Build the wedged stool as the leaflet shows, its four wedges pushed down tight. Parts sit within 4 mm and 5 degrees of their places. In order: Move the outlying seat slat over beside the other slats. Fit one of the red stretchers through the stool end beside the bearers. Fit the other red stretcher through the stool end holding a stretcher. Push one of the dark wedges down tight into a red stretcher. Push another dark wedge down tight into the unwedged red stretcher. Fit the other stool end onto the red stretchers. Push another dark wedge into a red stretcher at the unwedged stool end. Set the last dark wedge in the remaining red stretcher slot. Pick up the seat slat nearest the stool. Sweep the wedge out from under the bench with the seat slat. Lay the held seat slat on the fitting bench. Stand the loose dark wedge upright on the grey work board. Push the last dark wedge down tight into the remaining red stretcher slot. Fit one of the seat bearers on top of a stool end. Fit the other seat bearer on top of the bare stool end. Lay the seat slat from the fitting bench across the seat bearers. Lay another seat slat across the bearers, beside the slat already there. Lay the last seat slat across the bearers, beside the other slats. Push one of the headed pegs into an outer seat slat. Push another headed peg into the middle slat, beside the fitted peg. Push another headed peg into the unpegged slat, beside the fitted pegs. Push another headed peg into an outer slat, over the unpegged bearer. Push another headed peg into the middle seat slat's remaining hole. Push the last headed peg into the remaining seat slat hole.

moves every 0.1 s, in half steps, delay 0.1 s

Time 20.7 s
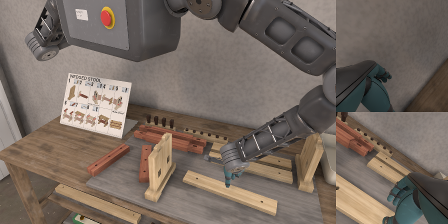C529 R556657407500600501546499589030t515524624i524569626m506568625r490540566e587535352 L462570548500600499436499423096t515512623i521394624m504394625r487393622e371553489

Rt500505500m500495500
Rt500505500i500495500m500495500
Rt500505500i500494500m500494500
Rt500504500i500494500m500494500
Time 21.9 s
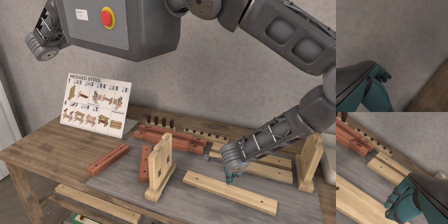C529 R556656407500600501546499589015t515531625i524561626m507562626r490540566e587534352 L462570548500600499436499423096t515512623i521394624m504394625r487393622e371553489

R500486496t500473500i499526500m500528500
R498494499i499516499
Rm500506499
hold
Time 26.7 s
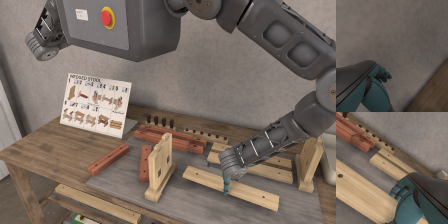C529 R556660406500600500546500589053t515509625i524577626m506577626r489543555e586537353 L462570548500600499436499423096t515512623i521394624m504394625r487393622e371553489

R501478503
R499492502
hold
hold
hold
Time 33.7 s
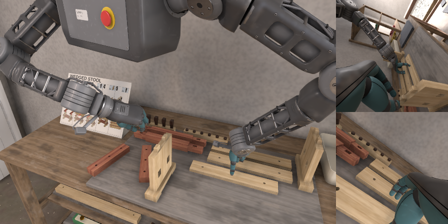C529 R565657426499600500539500592066t515506624i524587625m506587625r490541566e590536360 L476601400522580556403512521001t515467625i516446626m507456574r490460566e371550432

L504592459504508500500t500494500
L504610484t500494500
L501616498t500494500i500501500
L499616502t501493498i501507498
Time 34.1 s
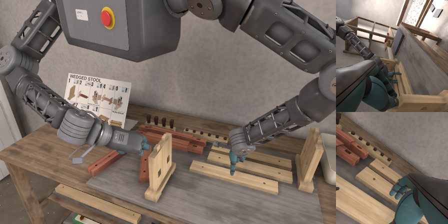C529 R565657426499600500539500592066t515506624i524587625m506587625r490541566e590536360 L477620392525577558404511526000t515461625i516448626m507456574r490460566e380558432

L499612502t503478491i505523490m500500497r500500498
L501604503t502486494i503515494r500500497
L502588501t501496498i501503499m500500497r500500497
L500566500t500498499i500501500m500500497r500500497
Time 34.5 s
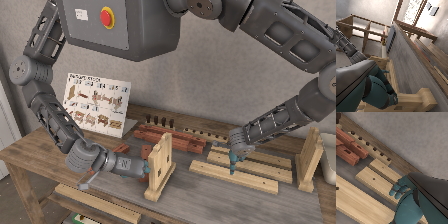C529 R565657426500600500539500592066t515506624i524587625m506587625r490541566e590536360 L477643392525577558404511526000t515459624i518450625m507456572r490460564e390565433

L498542499499500502500t500497499i499503499m500500497r500500497
L498518499m500500497r500499498
L500504500t501496498
hold
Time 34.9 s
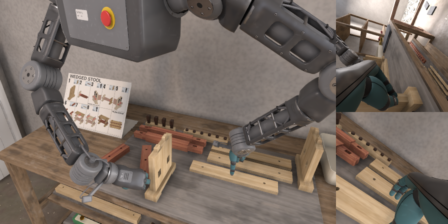C529 R565657426499600500539500592066t515506624i524587625m506587625r490541566e590536360 L477650392525578558404511526000t514460624i517449626m507456568r490459561e393566432

hold
L511518506
L522536515
L529544519i500503499
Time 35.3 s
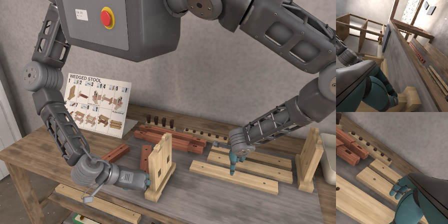C529 R565657426499600500539500592066t515506624i524587625m506587625r490541566e590536360 L479654394525578558404511526000t515461624i518449625m507456568r490459561e396568433

L524542515
L515536512
L509528510
L504520506
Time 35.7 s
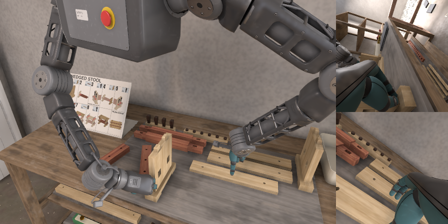C529 R565657426499600500539500592066t515506624i524587625m506587625r490541566e590536360 L482661397525578558404511526000t515461624i517450625m507456568r490459561e403570433

L501514503i501502499
L500512500t501496499
L499512502t502494498i501505498
Lt502490497i501508497r500500499
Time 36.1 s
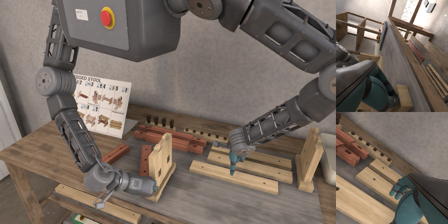C529 R565657426499600500539500592066t515506624i524587625m506587625r490541566e590536360 L483663397525577558404511526000t513461624i518451625m507456568r490459561e405571433

Lt503487496i502509496m500500498r500499498
L495512502m500500497r500499497
Lt503488497i501508497
R497498501t500507500i500494500m500494500 Lt502489497m500499498
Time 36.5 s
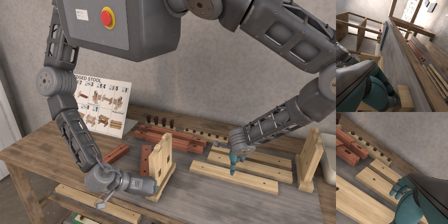C529 R565657426499600500539500592066t515506624i524587625m506587625r490541566e590536360 L483663397525577558404512526000t513461624i519453624m507456565r490458558e405571433

R483496513501500503500t500503500i500499500m500499500 Lt502493499i499501500m500500501
R464492529500500506500t500509500i500496500m500496500r500500499 Lt503494499i500501500m500500503r500501503
R444488548501498509500t500505500i500495500m500495500r500499500 Lt504495499m500501505r500501504
R431484560500498511500i500495500m500495500e500520540 Lt504497499i500499500m500501505r500501505
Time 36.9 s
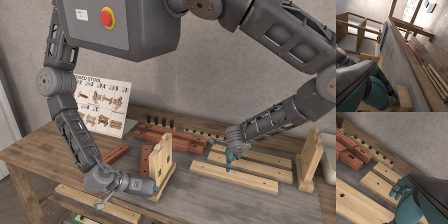C529 R558655431496600500539502592054t515514624i524583625m506583625r490540565e590538363 L483663396525577558404512526000t512460625i517451625m507456568r490459560e405571433

R423482565500500513500t500504500i500495500m500495500r500500501e498524551 Lt504493498i501503499
R419482570500500513500i500496500m500495500e497526554 Li501504499
R417484570499498515500t500506500m500497500r500501499e493530555 Lt503494499i500503499
R417484570499498515500t500501500i500498500m500498500r499500500e487530557 Lr500500501
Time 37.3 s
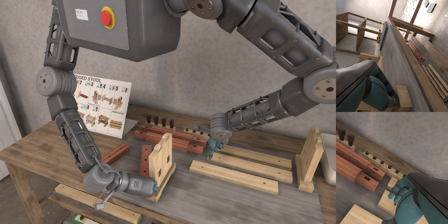C529 R541652445486599500538506593044t515518624i524577625m506577625r490540566e589543374 L483663396525577558404512526000t512460624i517451625m507457571r490459563e405571433

R419486570501500513500t500506500i500496500m500497500r500500499e484532560 Lt504488497i502509497m500499499r500500499
R419490570501500513500t500499500i500499500m500499500r500500501e478532564 L498512506t504485495i502513495m500500497r500500497
R419494570500498513500e474534565 Li502512495
R418494572499498515500e469532567 Lt503496499i500502499m500500497r500500497
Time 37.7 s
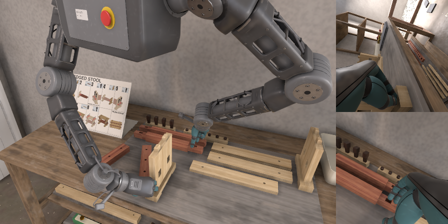C529 R523649460477597499536509593041t515519624i524575625m506575625r490540566e584550387 L483663396525577558404512526000t512459624i517451625m507457569r490459561e405571433

R416498571501498515500e465532566 Lt504499500i500498501m500500501r500500501
R417498570501500513500e461530566 Lt504498500m500500503r500500503
R423500563500500513500 Lt504484495i502513495m500500502r500500502
R432500556500500511500 Lm500499498r500499498
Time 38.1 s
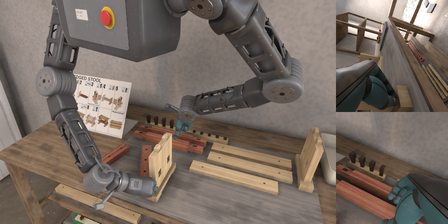C529 R506649474467594499534513593042t515518624i524575625m506575625r490541566e576557401 L483663396525577558404512526000t512460625i517450625m507457570r490459562e405571433

R450500543501500509500 Lt504488496i502510496m500500497
R465500532500500506500 Lt504499500i500498501m500500498r500500498
R481500516e489502519 Li500498501m500500502r500501502
Re498498510 Lm500500504r500501504
